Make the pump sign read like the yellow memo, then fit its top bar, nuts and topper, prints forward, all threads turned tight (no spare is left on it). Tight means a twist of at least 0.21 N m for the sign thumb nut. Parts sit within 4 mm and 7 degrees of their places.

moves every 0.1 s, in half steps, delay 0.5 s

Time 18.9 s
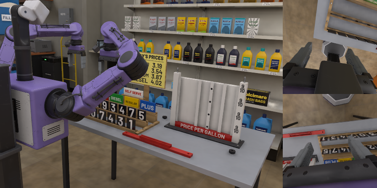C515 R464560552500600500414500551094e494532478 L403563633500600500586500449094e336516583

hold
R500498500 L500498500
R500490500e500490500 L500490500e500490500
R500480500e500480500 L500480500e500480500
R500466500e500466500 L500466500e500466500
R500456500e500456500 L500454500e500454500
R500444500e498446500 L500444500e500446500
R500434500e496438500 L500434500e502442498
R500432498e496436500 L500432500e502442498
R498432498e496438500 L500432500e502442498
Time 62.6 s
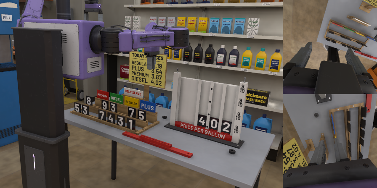C515 R512560618501600500443500418026e540509542 L422500671500600500591500458094e360454614

R390580563e433540593
R393586561e428546585
R399592556e425548578
R407598551e424552568
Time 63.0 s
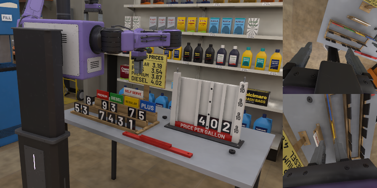C515 R494569629501600500443500418026e533512559 L422500671500600500591500458094e360454614

R426602541e433556551
R447604531e445558534
R472598519e460556518
R489590509
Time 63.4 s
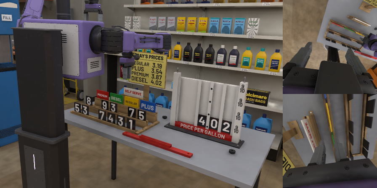C515 R474584640500600499443500418026e522519573 L422500671500600500591500458094e361454614

R500574502
R502560500
R502538500
hold
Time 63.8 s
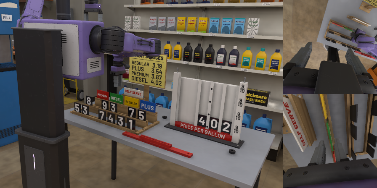C515 R464598646500600499443500418026e512527580 L422500671500600500591500458094e361454614

hold
hold
hold
R500500500500500500480
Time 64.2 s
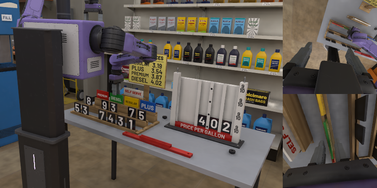C515 R463609646500600500443500418026e510532580 L422500671500600500591500458094e360453614

R500500500
hold
hold
R500496500
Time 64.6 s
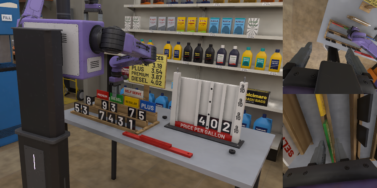C515 R463611646500600500443500418026e510533580 L422500671500600500591500458094e360453614

R500480500500500500497
R500458500e510482499
R500428500e516468498
R504402500500500500506e522454496
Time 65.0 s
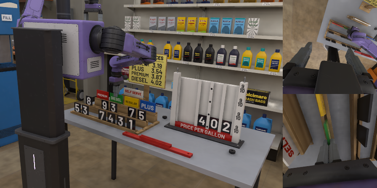C515 R463611646500600500443500418005e510533580 L422500671500600500591500458094e360453614

R524382500e531444489
R546376498
R576380499
R596390497
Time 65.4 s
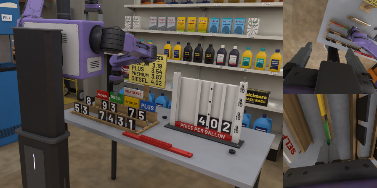C515 R463606646500600500443500418005e511530580 L422500671500600500591500458094e360454614

R614400497e550454459
R622408494e551462451
R625414488e549470447
R627416480
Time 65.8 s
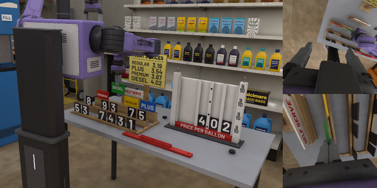C515 R469588646500600501443501418005e517521578 L422500671500600500591500458094e360453614

R626418470
R623420462
R620420452e542472434
R617422444
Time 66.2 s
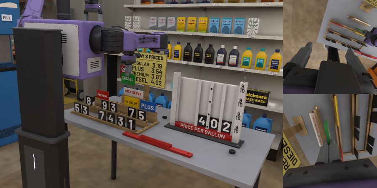C515 R487572646500600500443500418005e525514570 L422500671500600500591500458094e361454614

R615422439
R614424433
R611426427e529478425
R609430423e525484425
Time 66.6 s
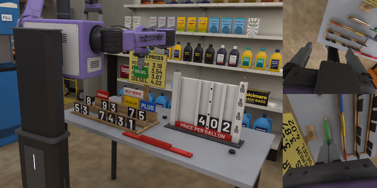C515 R507560641500600500443501418005e532508560 L422500671500600500591500458094e360453614

R608434417e522488421
R608438413e518488422
R605442407e516494418
R603450400
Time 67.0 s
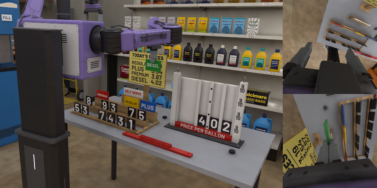C515 R525548631500600501443501418005e538504548 L422500671500600500591500458094e360454614

R600460392
R595472386
R589486381
R583498379
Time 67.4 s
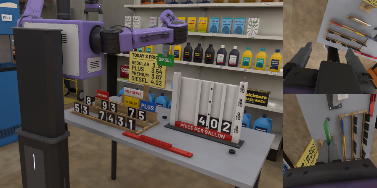C515 R542538618500600501443501418005e541503536 L422500671500600500591500458094e360454614

R571518385
R561534400
R541554430
R524566459
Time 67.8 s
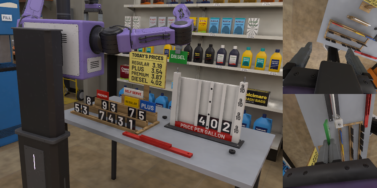C515 R557532601500600501443501418005e543504522 L422500671500600500591500458094e360454614

R510566483
R504556496
R500538500
hold
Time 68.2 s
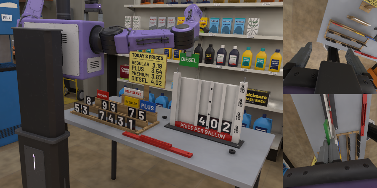C515 R568536584500600501443501418005e542508508 L422500670500600500591500458094e360454614

hold
hold
hold
R500504500
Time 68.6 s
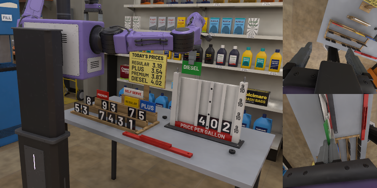C515 R569546582500600500443500418005e541510505 L422500671500600500591500458094e360454614

R500510500
R500520500
R500530500
R500544500
R498556500
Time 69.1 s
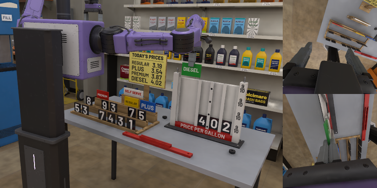C515 R569547582500600500443500418005e541510505 L422500671500600500591500458094e360454614

R500562500
R500558500
R500542498
hold
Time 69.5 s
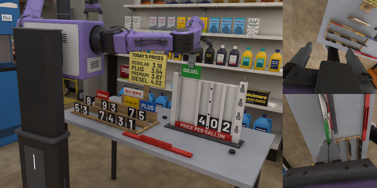C515 R569550582500600500443500418005e541511504 L422500671500600500591500458094e361454614

hold
R498502500
hold
hold
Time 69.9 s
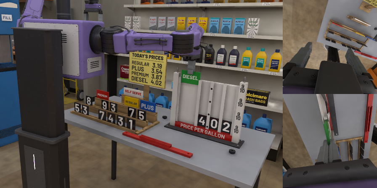C515 R569559582500600500443500418005e541512503 L422500671500600500591500458094e360454614

R500500500500500500521
hold
hold
hold
R500496500
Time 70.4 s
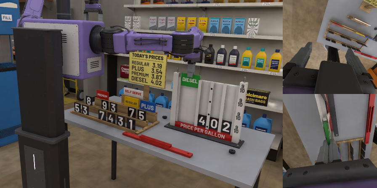C515 R569561582500600500443500418005e541512503 L422500671500600500591500458094e360454614

R500478500
R496456500
R481430508
R459416516
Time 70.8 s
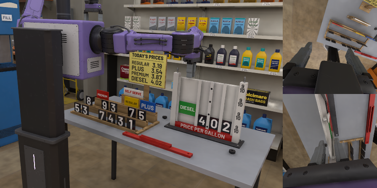C515 R569561582500600500443500418026e541512503 L422500671500600500591500458094e360454614

R426416527
R397432534
R375466540e506492523
R365504541e507500525
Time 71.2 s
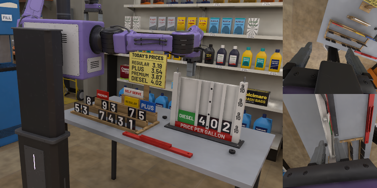C515 R569558582500600500443500418026e541512503 L422500671500600500591500458094e360454614

R365538539
R367562537
R373578533
R376588530
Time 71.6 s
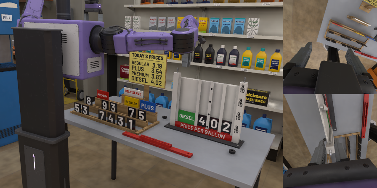C515 R558545586501600501443501418026e542509506 L422500671500600500591500458094e361454614

R382596528
R384602523
R389608519
R395612514
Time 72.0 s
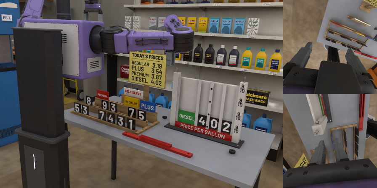C515 R534552593501600500443501418026e543510510 L422500671500600500591500458094e361454614

R402620508e499534554
R410624503e499540552
R417630498e495546555
R423630495e493548553
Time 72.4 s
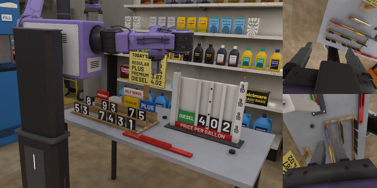C515 R516567597501600500443500418026e543512518 L422500671500600500591500458094e361454614

R433626494e491552549
R445618495e490552541
R463606496
R480594498
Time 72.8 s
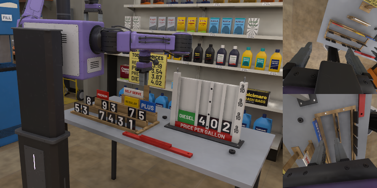C515 R503584598501600500443500418026e543517527 L422500671500600500591500458094e361454614

R492576499
R496560498
R498538498
hold
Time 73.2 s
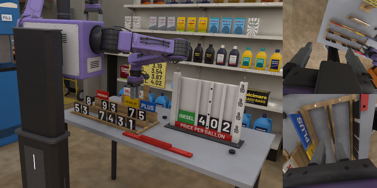C515 R493603597500600500443500418026e542525534 L422500671500600500591500458094e360454614

hold
hold
hold
R502500500500500500480
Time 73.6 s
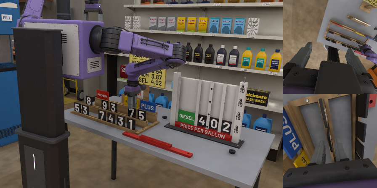C515 R491615597500600500443500418026e540529537 L422500671500600500591500458094e360454614

hold
hold
R500500500500500500497
R500496500
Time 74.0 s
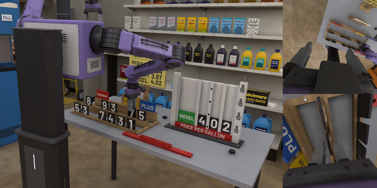C515 R491617597500600500443500418026e540529537 L422500671500600500591500458094e361454614

R500480500
R500458500500500500506
R500428500e508474483
R504402498e510464477
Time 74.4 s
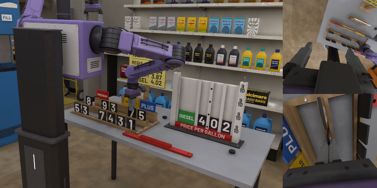C515 R491617597500600500443500418005e540529537 L422500671500600500591500458094e361454614

R521382490e514456454
R540374482
R564374472
R581380462
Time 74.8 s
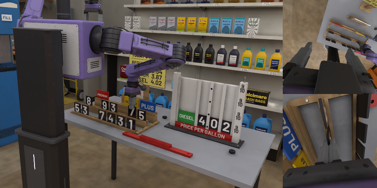C515 R491612597500600500443500418005e541527536 L422500671500600500591500458094e361454614

R592388457
R600394454
R604400454
R610406451
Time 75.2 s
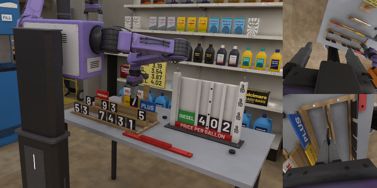C515 R496593595500600501443501418005e543519527 L422500671500600500591500458094e360454614

R616412450
R620418450
R624422450
R626426450
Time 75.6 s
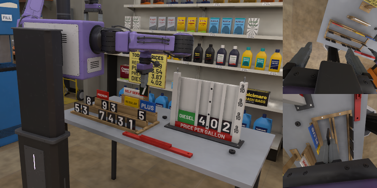C515 R513574587500600501443501418005e543514510 L422500671500600500591500458094e360454614

R628430449
R630432449
R632434449
R632436449
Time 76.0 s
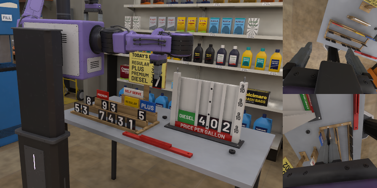C515 R529562581500600501443501418005e539513497 L422500671500600500591500458094e360454614

R634440449
R634442451
R636446451
R636448451
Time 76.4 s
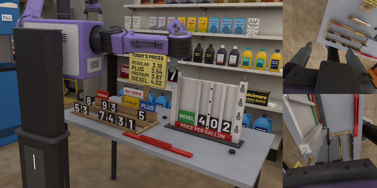C515 R549551573500600501443500418005e537514492 L422500671500600500591500458094e360454614

R638452448
R638456448
R640464450
R638476450
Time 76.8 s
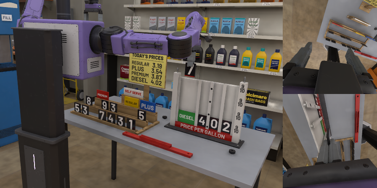C515 R573541565499600500443500418005e537513493 L422500671500600500591500458094e360454614

R630500455e519482572
R615526461
R590548471
R564562480
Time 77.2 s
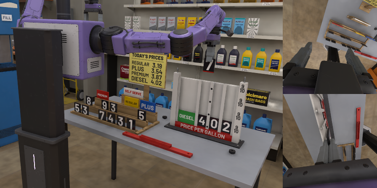C515 R594534557499600501443500418005e540510499 L422500671500600500591500458094e360454614

R539560488
R520554494
R508536497
R502520498
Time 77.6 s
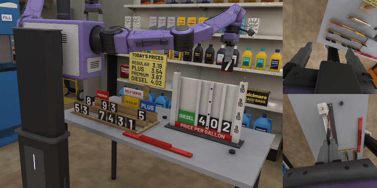C515 R610537552499600501443500418005e542508510 L422500671500600500591500458094e360454614

hold
hold
hold
hold
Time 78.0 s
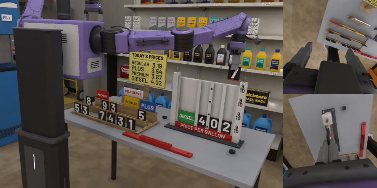C515 R615545550500600500443500418005e543509512 L422500671500600500591500458094e361454614

R498506500
R496512498
R496522498
R498530498
R500544500
R500556500
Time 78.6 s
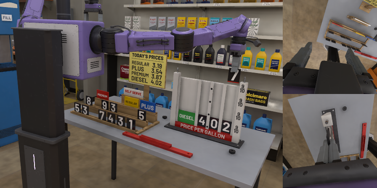C515 R615546550500600500443500418005e543510512 L422500671500600500591500458094e361454614

R500562500
R500560500
R498542500
hold
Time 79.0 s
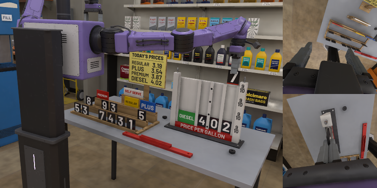C515 R615550550500600500443500418005e543511510 L422500671500600500591500458094e361454614

hold
hold
hold
R500500500500500500521
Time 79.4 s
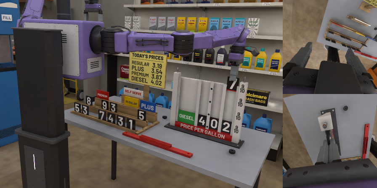C515 R615559550500600500443500418005e542512509 L422500671500600500591500458094e361454614

hold
hold
hold
R500488500
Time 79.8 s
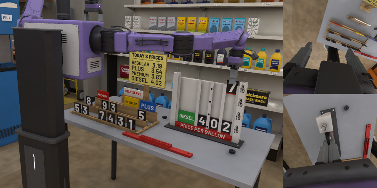C515 R615561550500600500443500418005e542513508 L422500671500600500591500458094e361454614

R500468500
R496440502
R488414505
R465406515
